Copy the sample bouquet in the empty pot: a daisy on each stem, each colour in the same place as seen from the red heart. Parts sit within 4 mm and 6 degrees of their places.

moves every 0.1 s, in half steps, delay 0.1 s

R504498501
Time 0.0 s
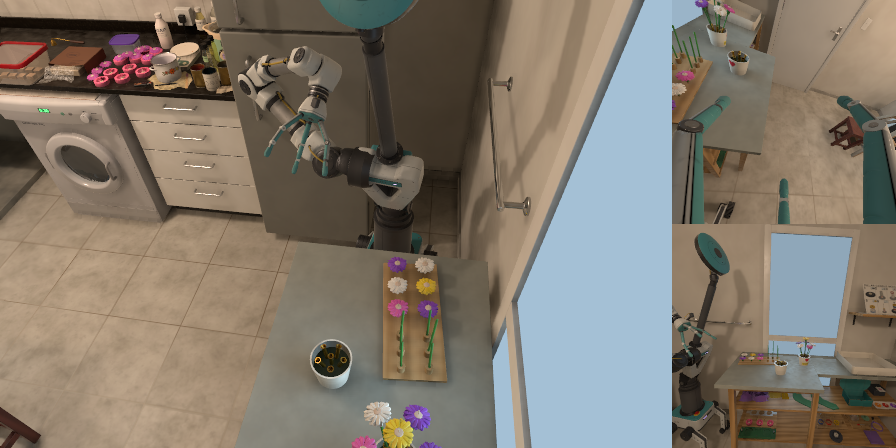C547 R456711510468559425411508544175t500404700i583548700m417548700e416702616

R503496503
R503490503e495500503
R504480506e499490510
R504470506497500501500e501478515
R506462506e503468518
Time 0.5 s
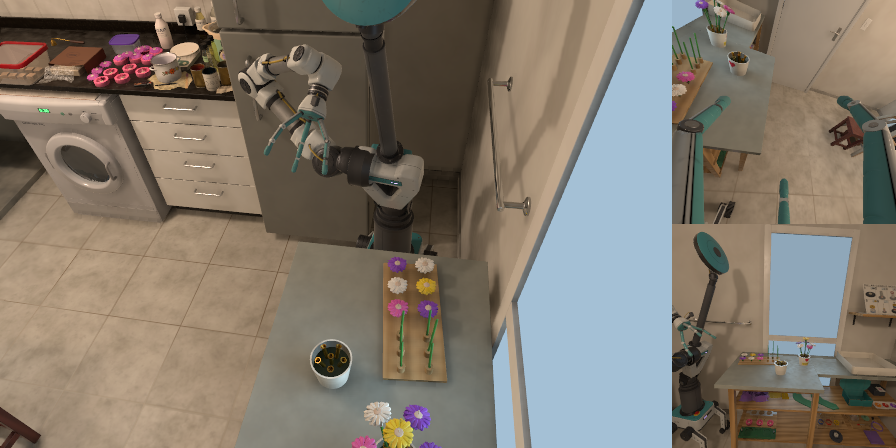C547 R456709510468559425411508544175t500404700i583548700m417548700e417700617

R505454504e504458520
R505448504e508450521
R505438504e510444522
R505434504e512442523
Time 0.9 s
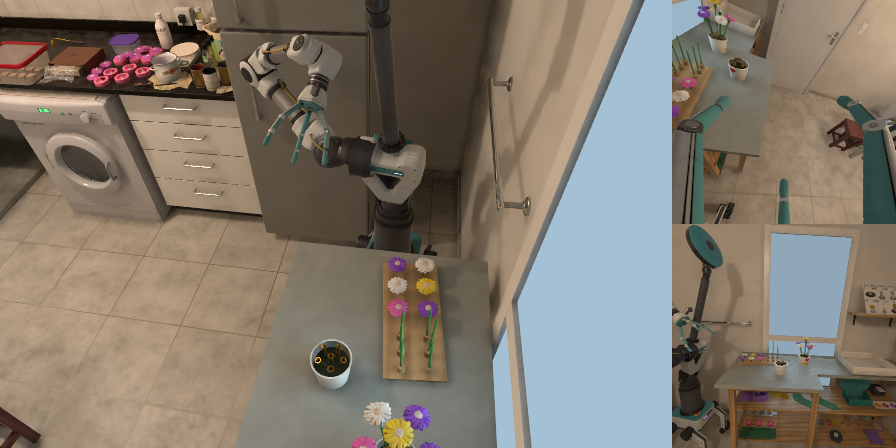C547 R457700511468558425411508544175t500404700i583548700m417548700e420690622

R504440501e508444521
R502444501e506446521
R502446501e504446520
R501446503e506446521
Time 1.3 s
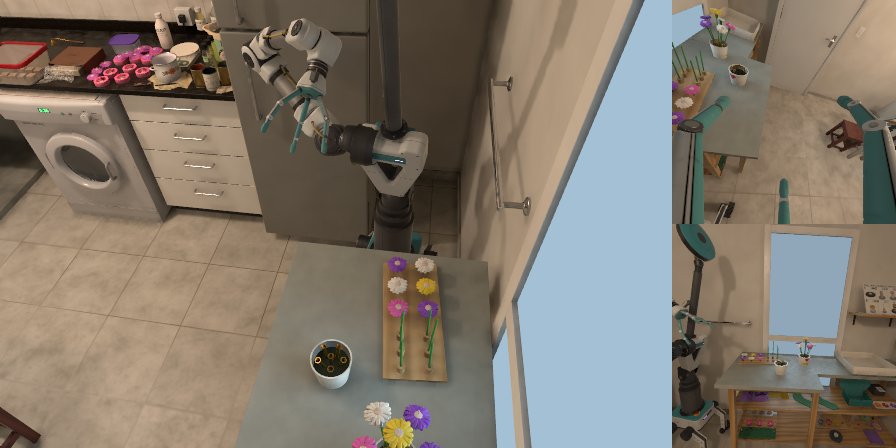C547 R457690511468558425411508544175t500404700i583548700m417548700e423678626

R504446501e505446518
R504448501e505448518
R504450499e503448516
R504448501e503448516
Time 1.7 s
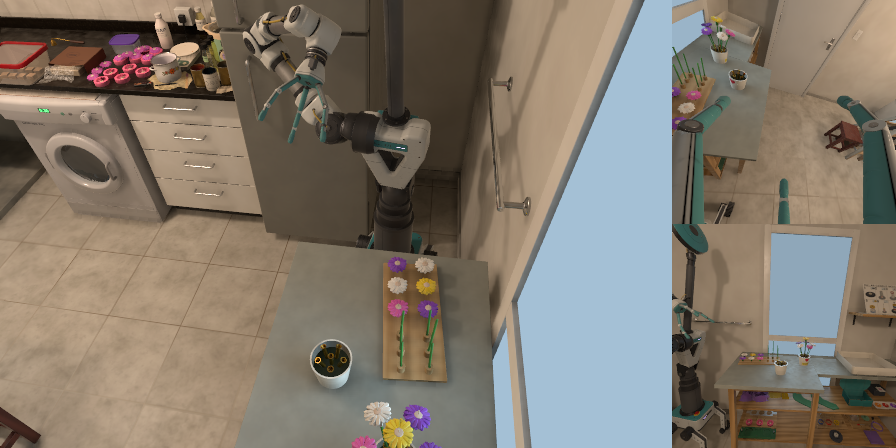C547 R457682511468558425411508544175t500404700i583548700m417548700e425670628

R504448501e503448516
R502448501e503448516
R503446499e504448514
R503450499e502450513
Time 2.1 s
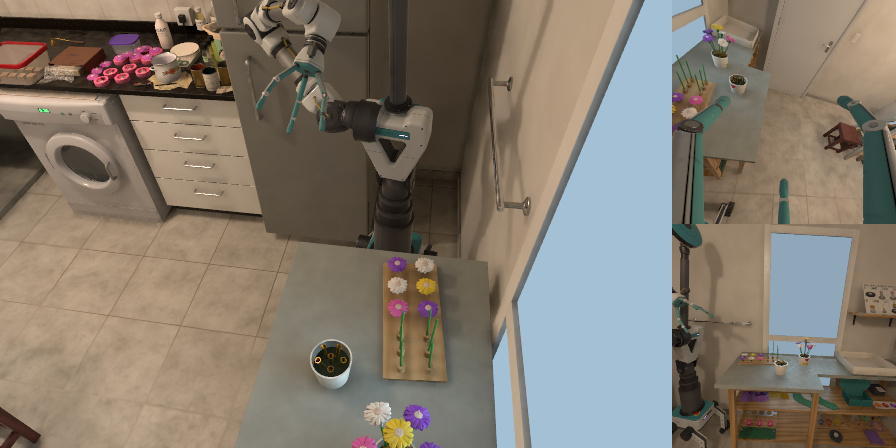C547 R457673511468558425411508544175t500404700i583548700m417548700e427659631

R503450499e500452513
R503452499e500452513
R504450501e500450513
R504446501e501448511
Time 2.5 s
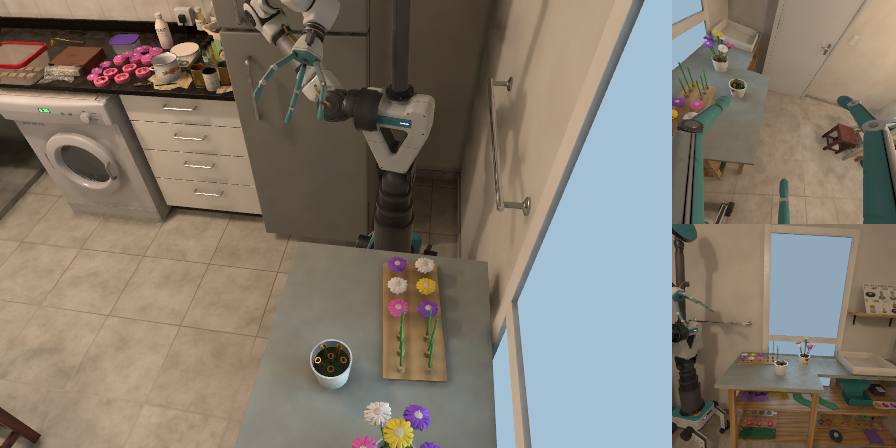C547 R457665511468558425411508544175t500404700i583548700m417548700e429649633

R504446501e501448511
R503448499e499448510
R503448499e499448510
R503446499e499448508
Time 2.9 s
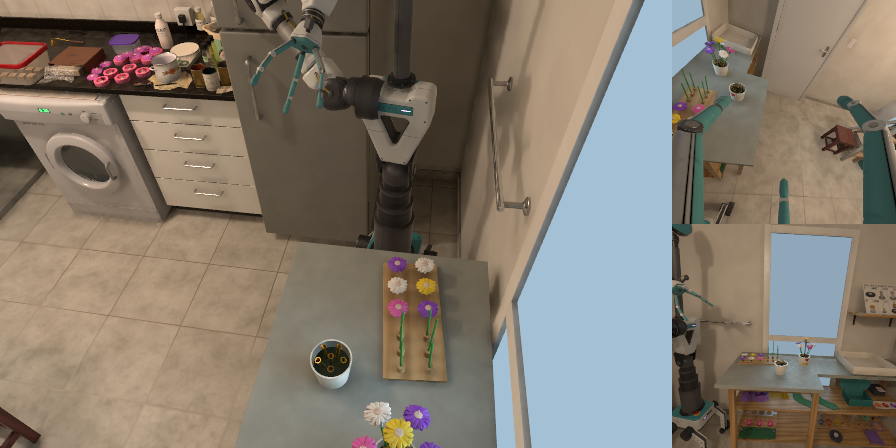C547 R457655511468558425411508544175t500404700i583548700m417548700e431636635

R503446499e499450508
R503446499e498450508
R503448499e498450508
R503444499e498448506
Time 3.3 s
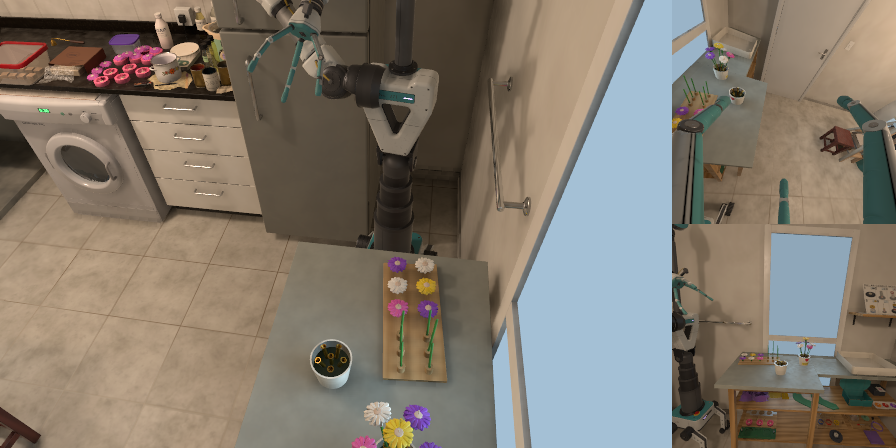C547 R456647511468558425411508544175t500404700i583548700m417548700e432628636

R504446499e498450506
R503446499e496450505
R503446499502500501500e496450505
R503446499e496452505
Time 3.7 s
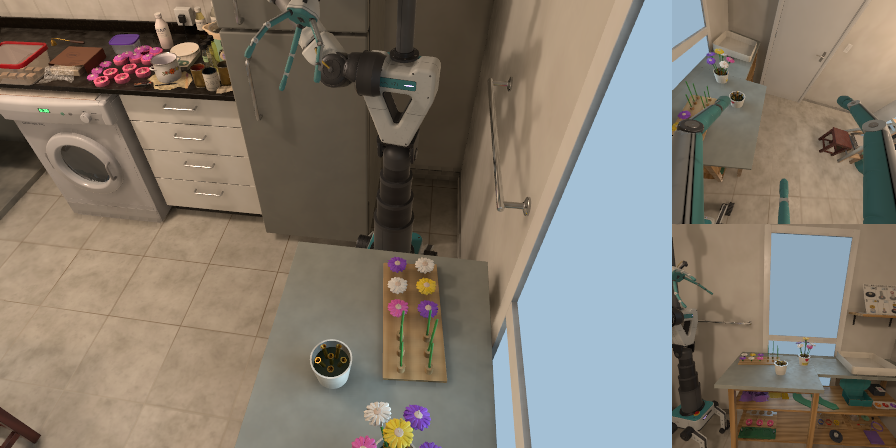C547 R456637510468558425411508544175t500404700i583548700m417548700e433615637

R503450499e496454505
R503452499e494456504
R503450499e492456506
R503452499e492456506
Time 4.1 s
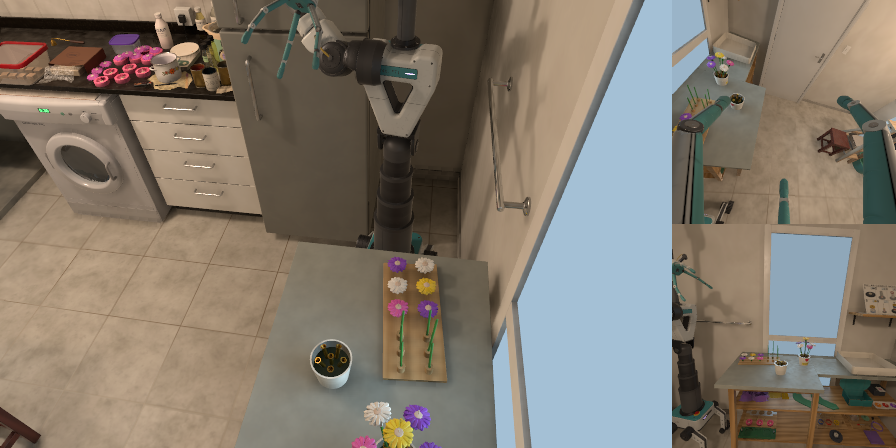C547 R456628510468559426411507544175t500404700i583548700m417548700e434605637

R504458499e492458506
R504466499e492468506
R504476499e491480503
R503484499e491494503
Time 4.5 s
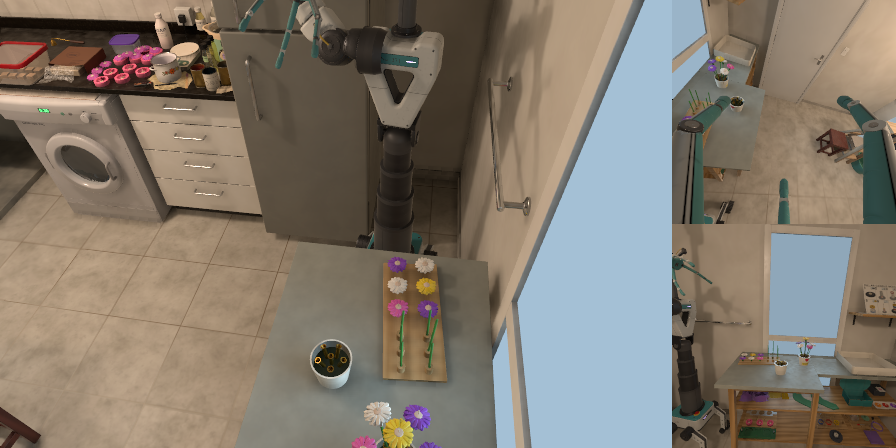C547 R456623510468559425411507544175t500404700i583548700m417548700e434597637

Re491504503
hold
hold
B500499502
B502494507
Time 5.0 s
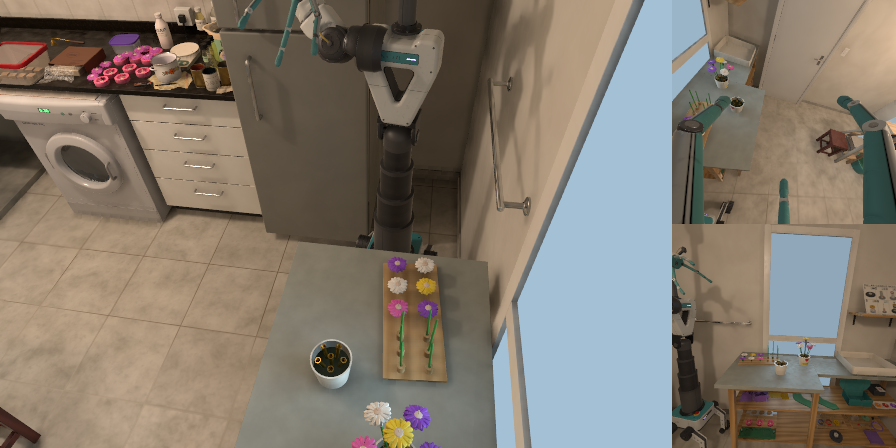C547 R456622510468559425411507544175t500404700i583548700m417548700e434597637

B504487515
B506480523
R490500499501500498500 B508473531
B511467539
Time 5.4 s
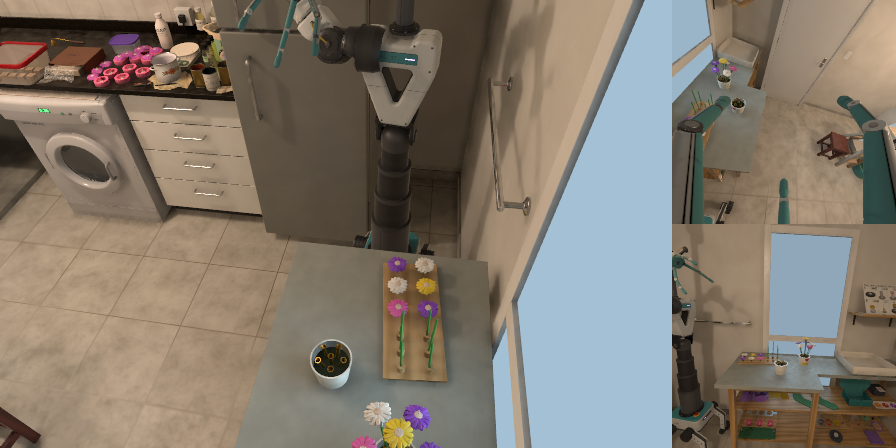C547 R456621507471558424409507541175t500404700i583548700m417548700e426598634

B513461546
B515456553
B516451559
B518447565
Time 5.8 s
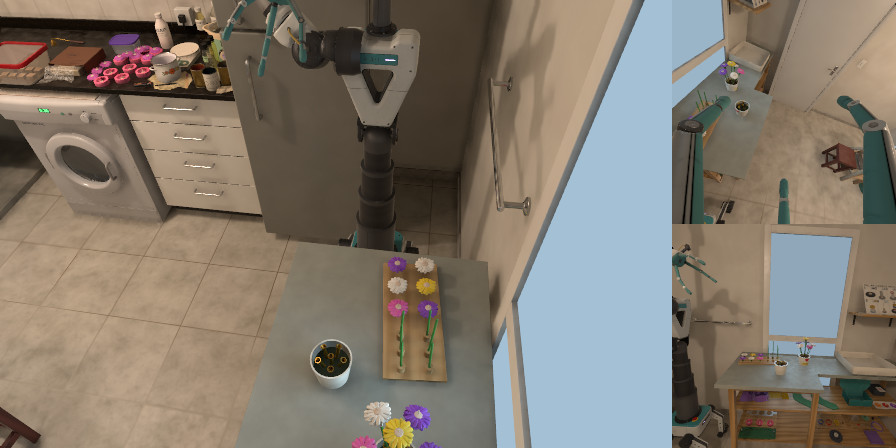C547 R448622497481559421404508528175t500404700i583548700m417548700e403598618

B520443569
B522440574
B524437577
B524435580
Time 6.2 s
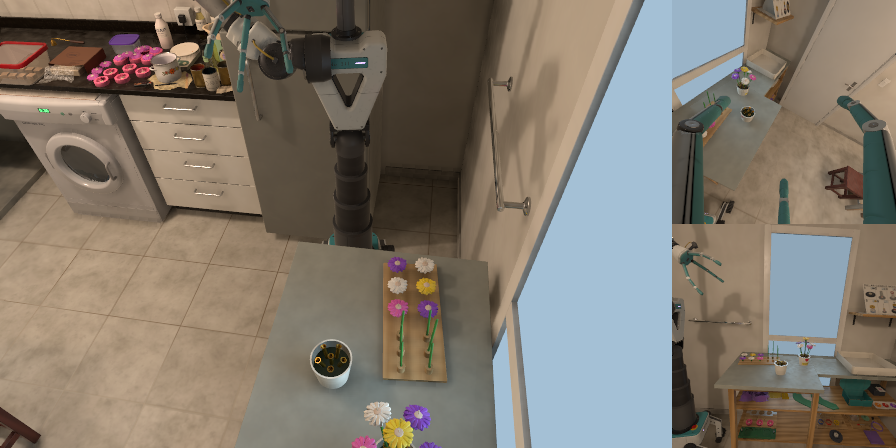C547 R440622477500559419400508506175t500404700i583548700m417548700e366598580

B525433581
R506498500 B525432583
B525432583
B525432582
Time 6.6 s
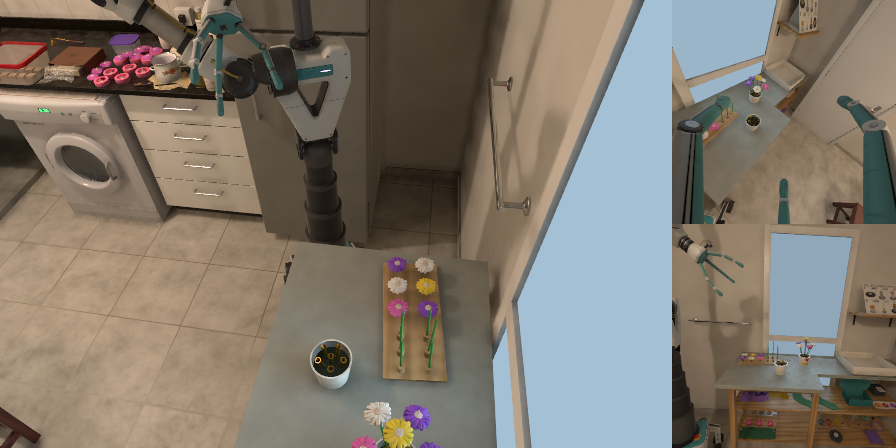C547 R437622458516559421401508485175t500404700i583548700m417548700e346597549

B524434581
B524436579
B522438575
B521441571
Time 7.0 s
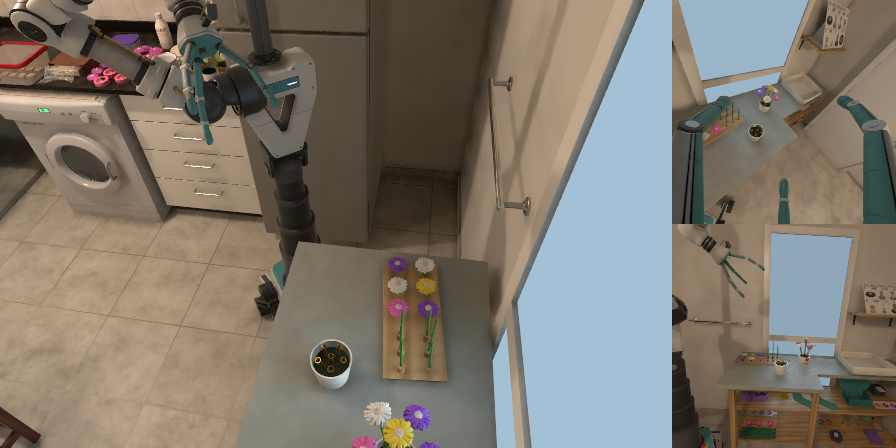C547 R440622433537559428409508460175t500404700i583548700m417548700e327596492

B519445567
B518449562
B516454556
B514459550
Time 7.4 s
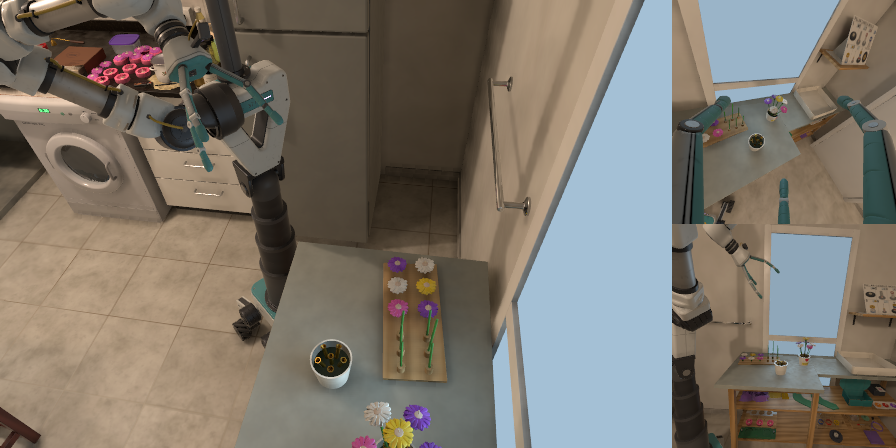C547 R445622418549559435417508445175t500404700i583548700m417548700e324596463

B512465543
B509471535
B507477527
B505484519
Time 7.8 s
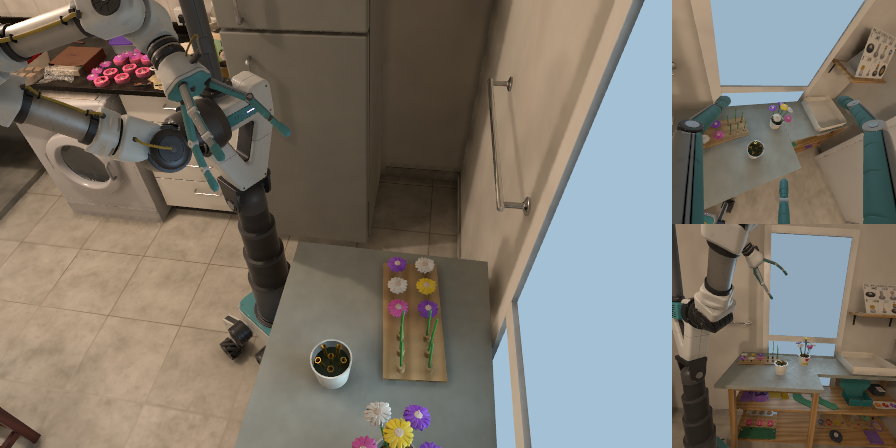C547 R451622406556559442425508434175t500404700i583548700m417548700e325595436

B503491511
hold
hold
hold
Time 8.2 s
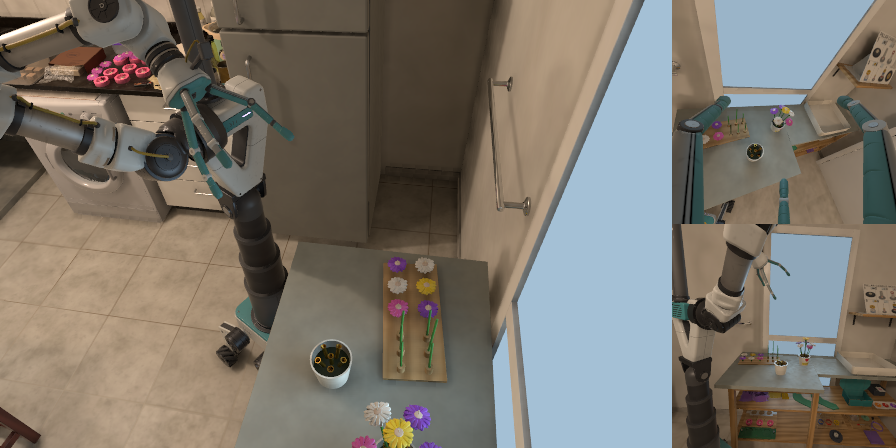C547 R453622404559559444427508432175t500404700i583548700m417548700e326595428

hold
hold
hold
hold
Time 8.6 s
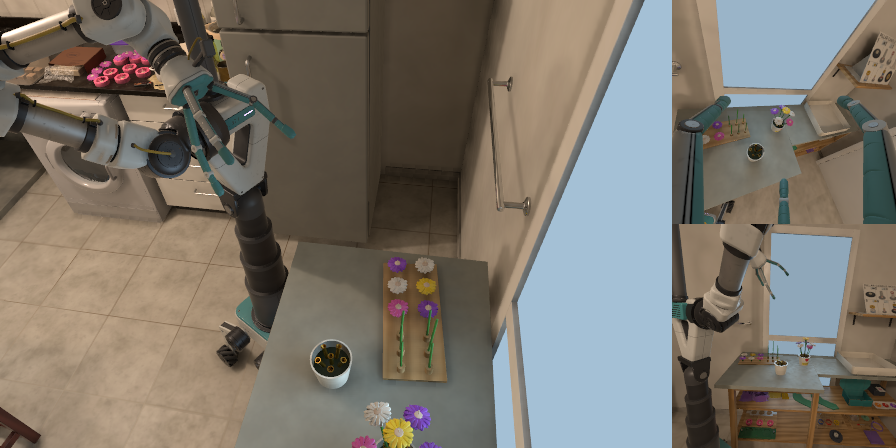C547 R453622404559559444427508432175t500404700i583548700m417548700e326596428

hold
hold
hold
R497490491503502497500t500504500i496498500m504498500
R490482478505504491500t500510500i492495500m508495500
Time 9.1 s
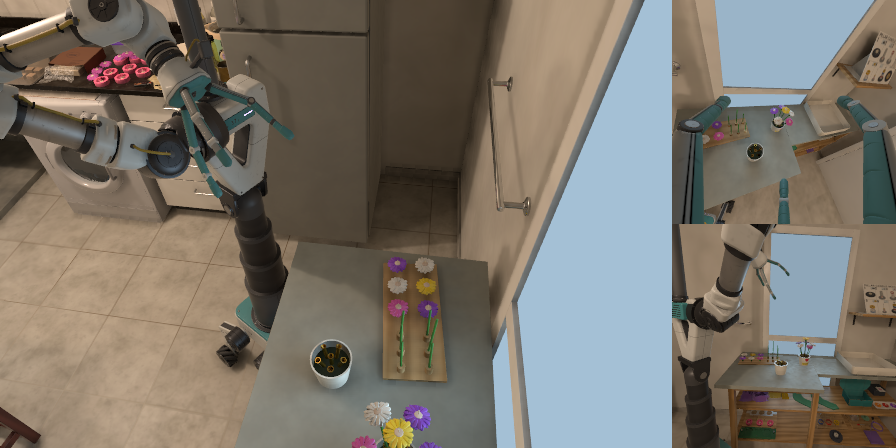C547 R452622404559559444427508432175t500404700i583548700m417548700e325597427

R479472453511506487500t500512500i490494500m510494500
R471464434514508482500t500511500i490495500m510495500
R460462409521510475500t500511500i490495500m510495500
R453466392524512472500t500511500i491495500m509495500
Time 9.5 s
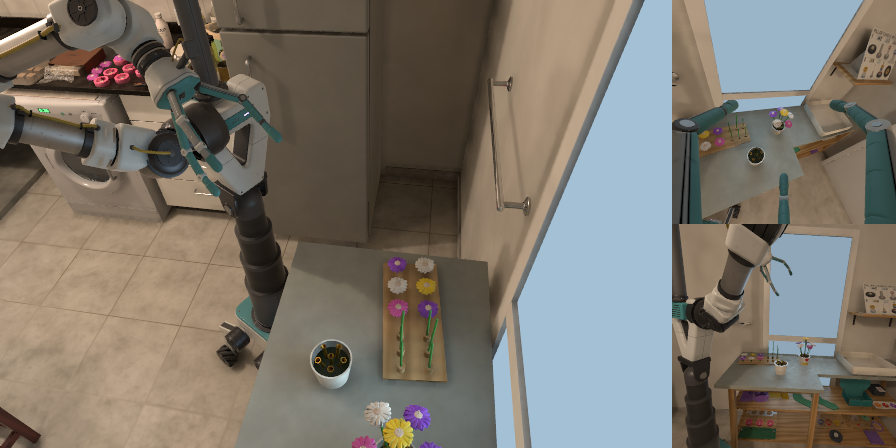C547 R449617395562558446426519435148t500419700i570540700m430540700e321606420

R451476381528514471500t500511500i491494500m509494500
R452490377530514474500t500511500i491494500m509494500
R457506374531512476500t500511500i491494500m509494500
R463524374530510478500t500511500i490495500m510495500
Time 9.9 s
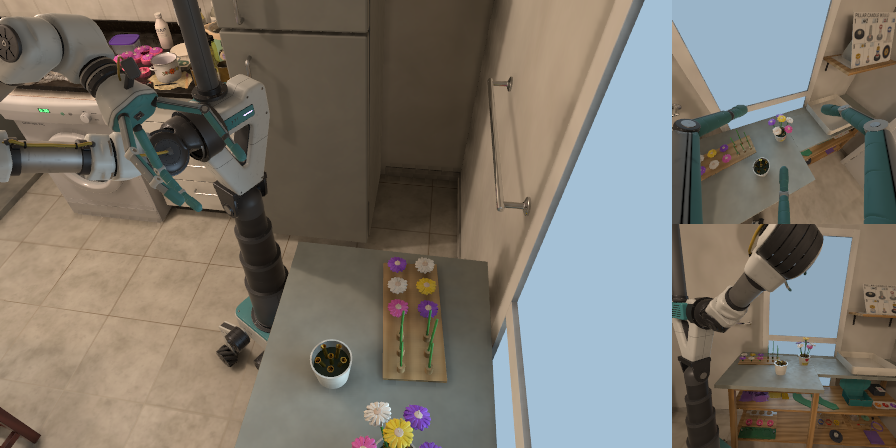C547 R441613377567556451427539444123t500433700i559534700m441534700e319620410

R473540376532510481500t500511500i490495500m510495500
R484554381533508483500t500511500i490495500m510495500
R498564396532506487500t500511500i490494500m510494500e548622419
R512566413528502490500t500512500i490494500m510494500e534588446
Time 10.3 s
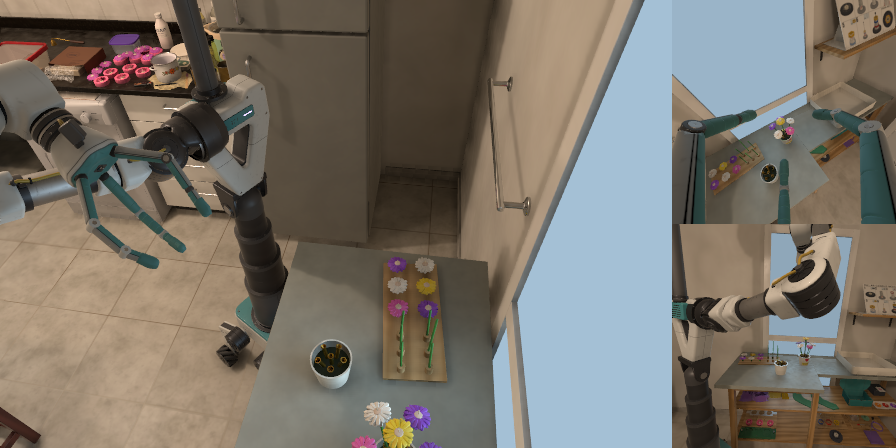C547 R436621353572556460431560460090t500450700i545526700m455526700e323645393

R523570423527500494500t500512500i490494500m510494500
R532578426527500496500t500512500i490494500m510494500
R542590430528498497500t500512500i489494500m511494500
R555598436530496499500t500513500i489494500m511494500
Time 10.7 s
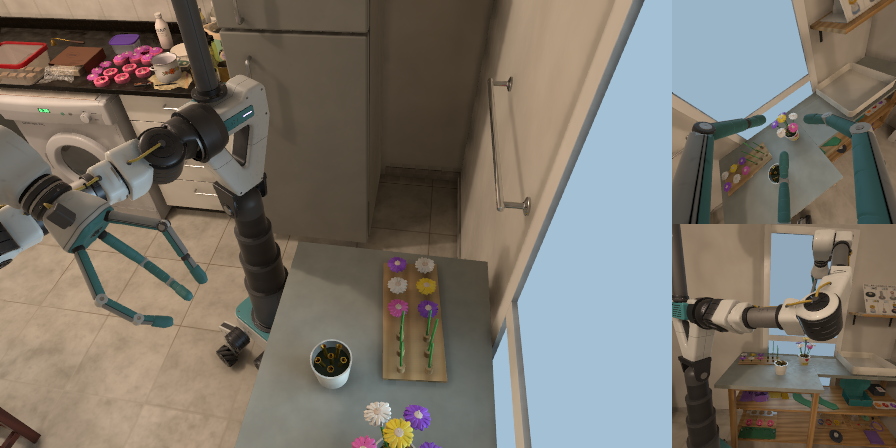C547 R439633341574559469433568469063t500464700i534520700m466520700e327652389

R564602445529494501500t500513500i489493500m511493500
R574602459527492502500t500506500i489493500m511493500
R581600472523492506500t500506500i495497500m505497500
R587598484523490507500t500502499
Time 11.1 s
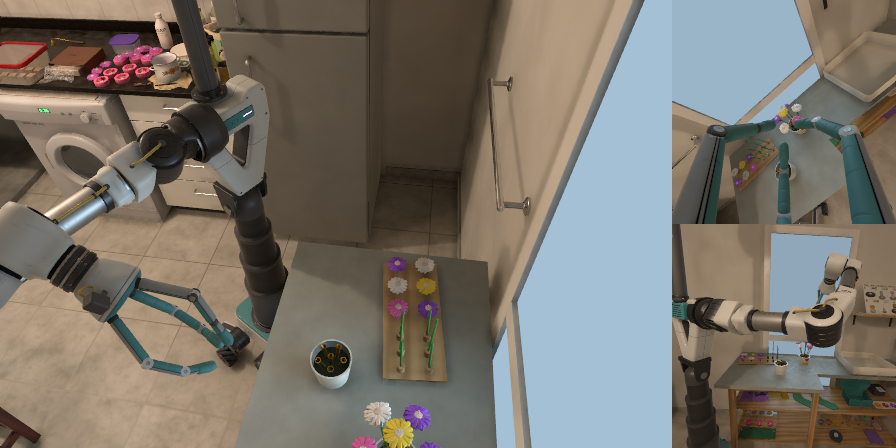C547 R451654331575564484434572480028t500479700i518510700m482510700e339662380

R592594494520490509500t500507498i494497498m506497498
R597594505520488511500t500501500i498499500m502499500
R598590515517486512500t500502500i496497499m504497499
R599586524515486513500t500498501i501501501m499501501
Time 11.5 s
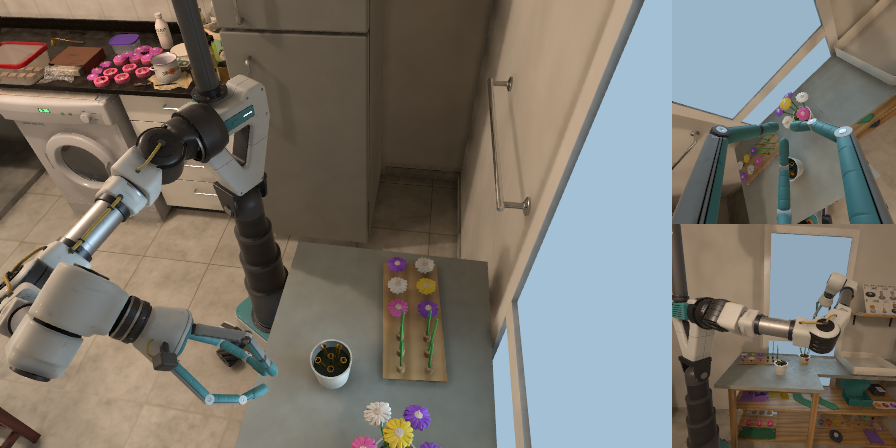C547 R465669330573569496432571485019t500485699i514508699m486508699e352670374

R601582531512484514500
R603578538510484516500
R603576546510484516500i501500500m499500500
R603572553507482517500e594510489
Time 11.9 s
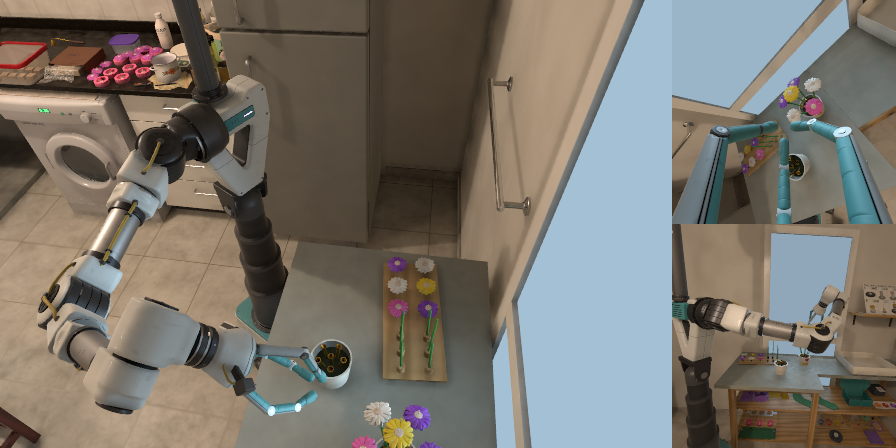C547 R482685335566574509427567484021t500483700i515509700m485509700e370677370

R600570560506482519500
R599564564504480520500
R599564570501480521500
R597562576499480523500
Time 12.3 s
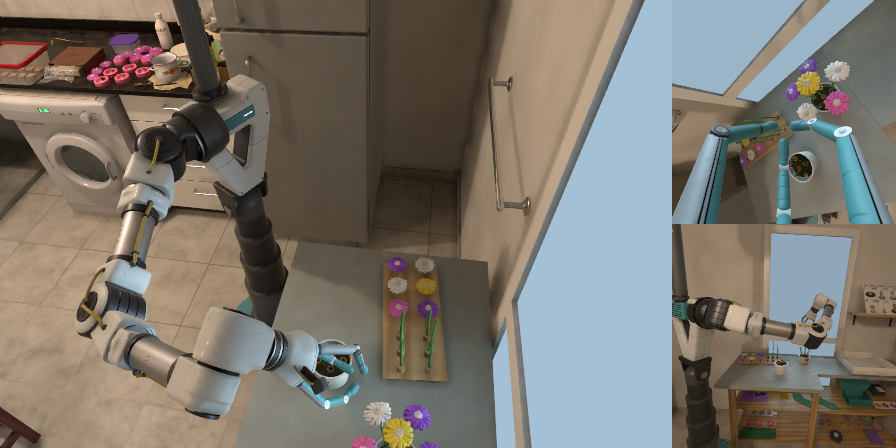C547 R501700346554581520422558477022t500483700i515509700m485509700e392679368

R595560582496480526500
R592556587491478527500
R590556591489478528500
R587556594486476529500
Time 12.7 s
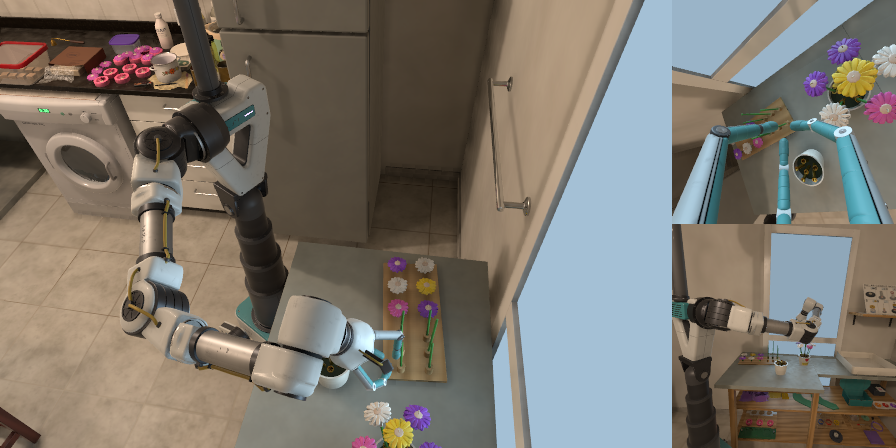C547 R516711360538589524418545465022t500483700i515509700m485509700e413678371

R581554594482476530500
R573550591477476530500
R565546584474478529500
R555540575472482527500
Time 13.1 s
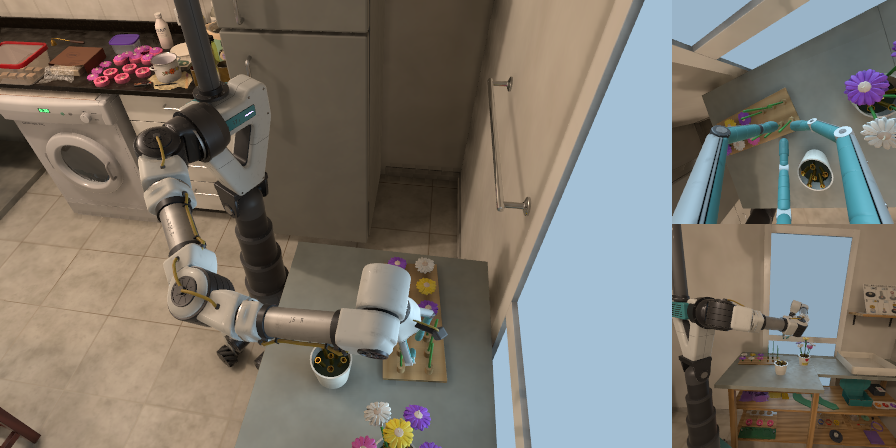C547 R529721375518597518417525450022t500483700i515509700m485509700e433674379

R545538561473484525500
R533536549477488520500
R522532535480490515500
R512530521487494508500
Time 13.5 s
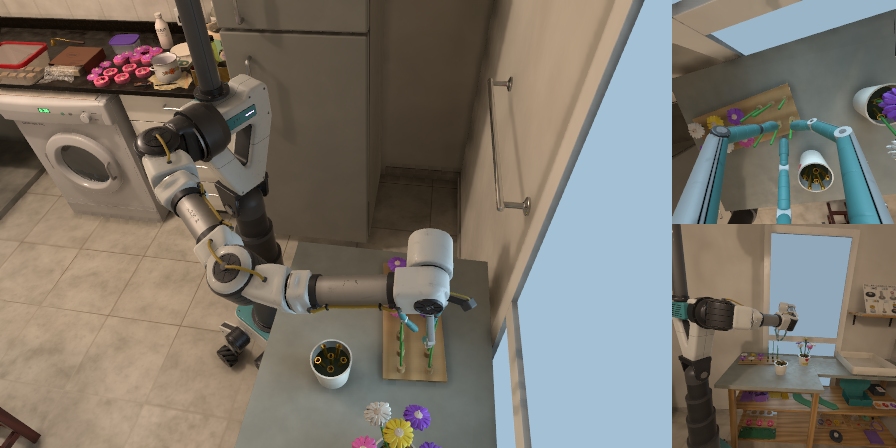C547 R536729385503600504420505440022t500483700i515509700m485509700e446672387

R504522512
hold
hold
hold
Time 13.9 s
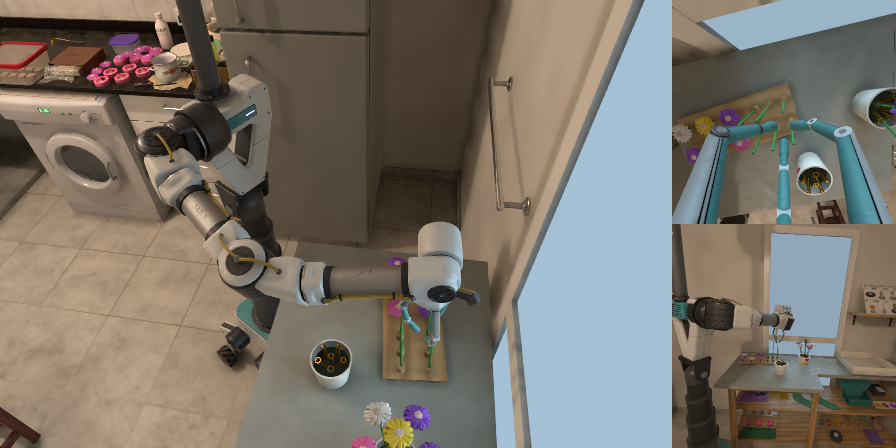C547 R537733386500600500422500438022t500483700i515509700m485509700e448672388

hold
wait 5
R500496506
hold
hold
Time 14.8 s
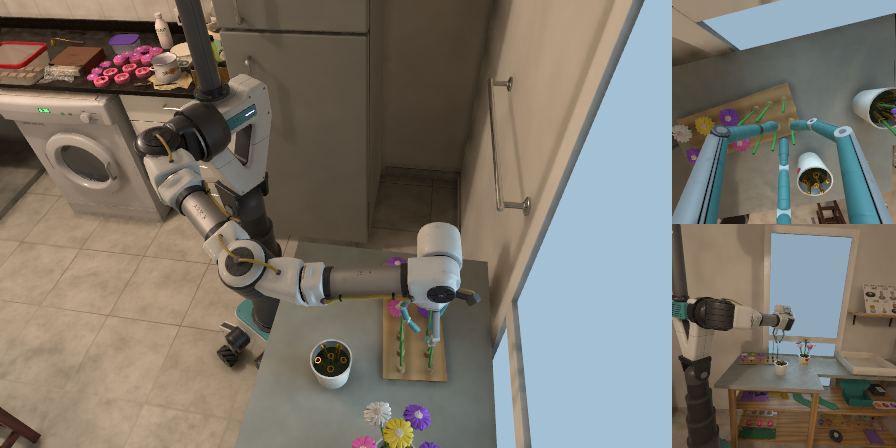C547 R537733386500600500421500438022t500483700i515509700m485509700e448672388

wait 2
R506502502
R514508502498500499500
R521518501496500499500
R523526501495500496500
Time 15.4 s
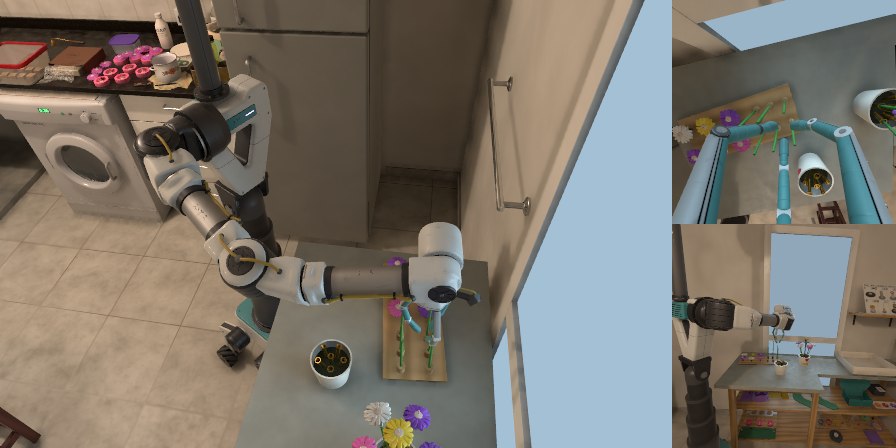C547 R538734386500600500421500438022t500483700i515509700m485509700e449672389

R519532500495500496500
R512538502495500496500
R508542502
R504548501
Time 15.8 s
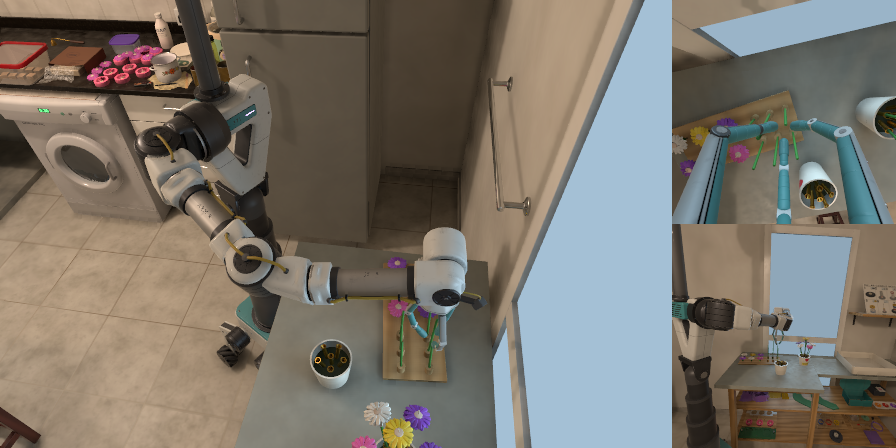C547 R541739386502600497422500438022t500483700i515509700m485509700e450674391

R502562501
R500574500t500503500i497499500m503499500
R502574501t500503499i495497499m505497499
R502566501t500504499i495497498m505497498
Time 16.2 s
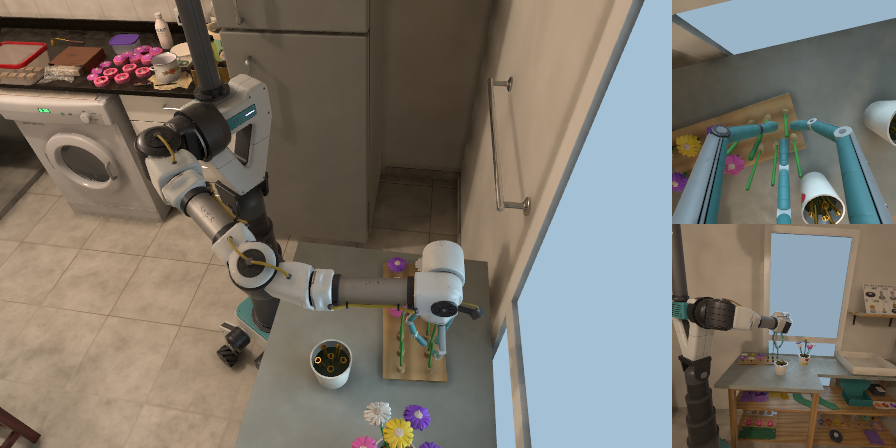C547 R542749385502600497421500438021t500484700i515508700m485508700e450679392

R502548501t500501500i498499500m502499500
R499530502t500502499i498499499m502499499
R499514504t500501500i499500500m501500500
Rt500499501i502501501m498501501
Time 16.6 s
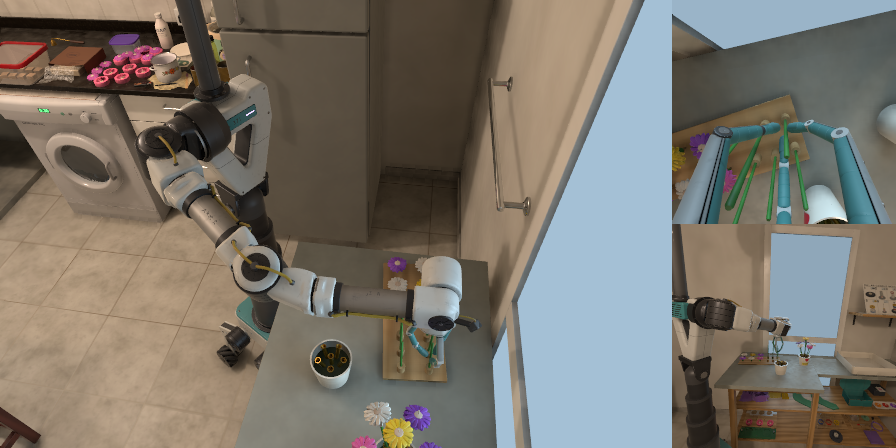C547 R542759385502600497422500438010t500488698i510506698m490506698e451683393

hold
Rt500501501i500500501m500500501
Rt500505500i496498500m504498500
Rt500506500m504497500
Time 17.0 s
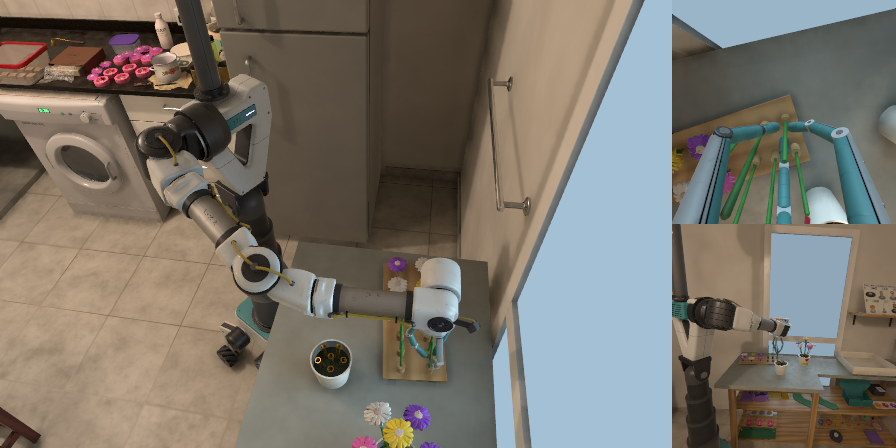C547 R542760385503600497421500438013t500487700i511506700m489506700e451684393

Rt500506500i496497500m504497500
Rt500505500i496497500m504497500
Rt500501500i500500499m505498500
Rt500504498i495497498m504498498
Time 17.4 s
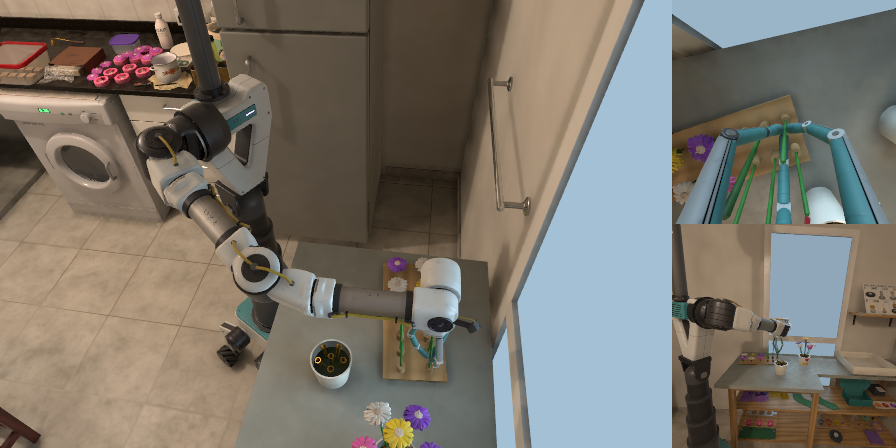C547 R542760385503600497421500438003t500493700i508505700m493504700e451684393

Rt500505498m504498498
Ri493496498
Rt500504499i495497498
Rt500503499
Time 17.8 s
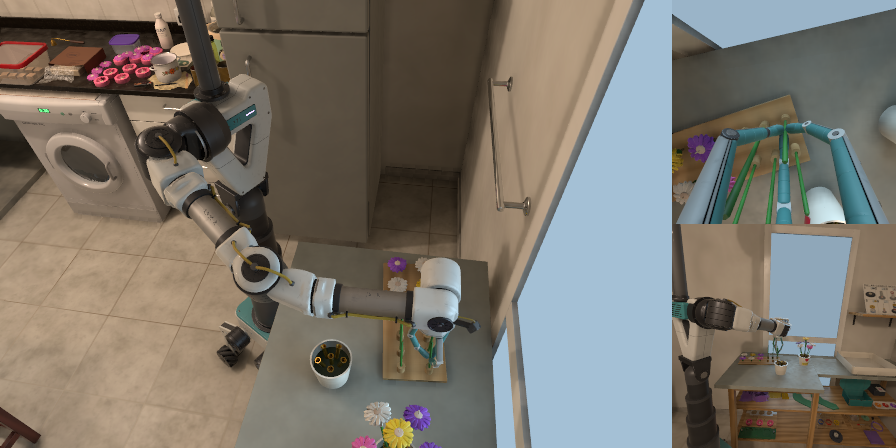C547 R542760385503600497421500438002t500494700i508505700m494504700e451684393

hold
hold
hold
R499484502t500504498i493496497m505497497
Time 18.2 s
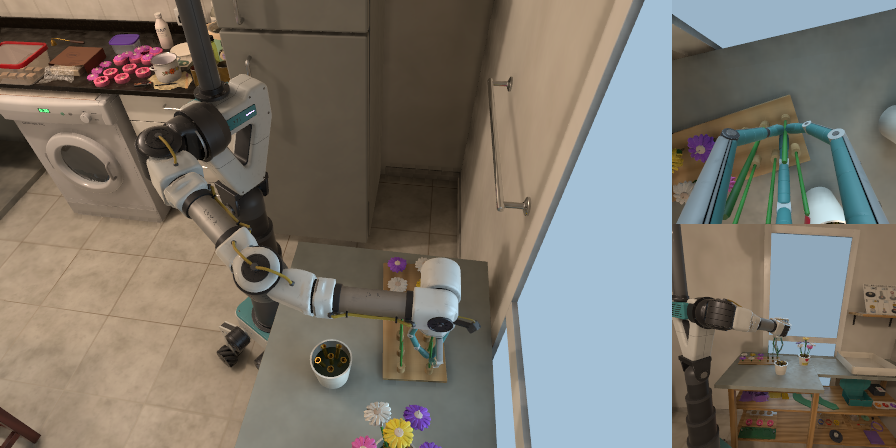C547 R542760385503600497421500438002t500494700i508505700m494504700e451684393

R499470504t500505498m506497497
R497450503
R493438502
R477432488501500498500e475484475
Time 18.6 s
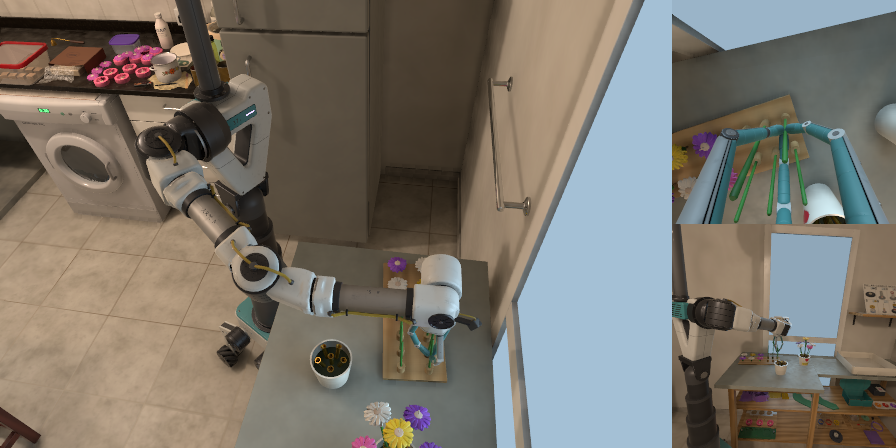C547 R542755385503600497422500438002t500494699i508505700m494504699e450681392

R456432473501500496500
R430432456502500494500
R413432444502500492500
R401432442504500493500
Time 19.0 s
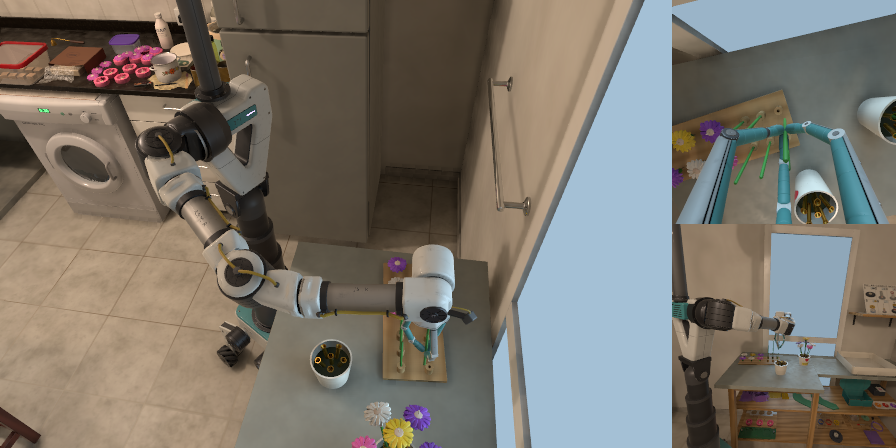C547 R534743380505600497422502438002t500494699i508505700m494503699e439679383

R397434443505500491500
R392436450505500491500
R388438455506500489500
R385442467506500489500
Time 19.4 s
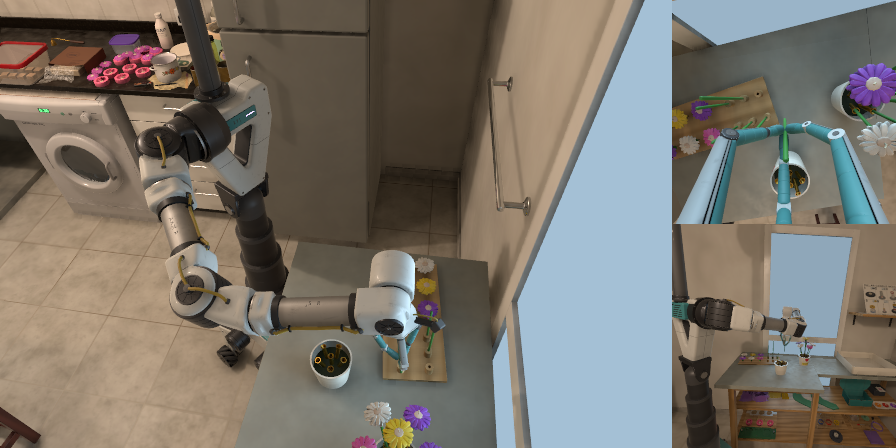C547 R519733371511599499422508438002t500494699i508505700m494504699e423677375

R380444475508500488500
R377450489508500488500
R374454501508498488500i492495497
R372464517506498489500t500506498m507497497
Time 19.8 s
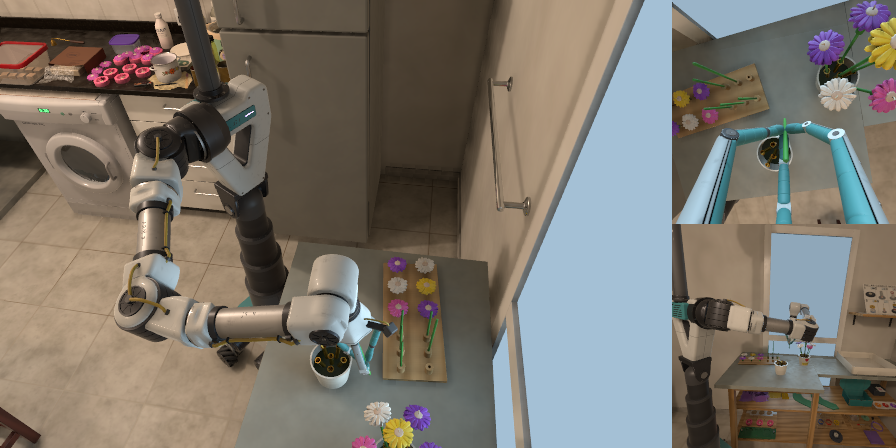C547 R499724365518598503423516439002t500494699i508505700m494504699e400676369

R374474532506500489500i491494496m508496497
R379494547506500489500i490494496m509496497
R390512559507500492500
R415542561506498494500
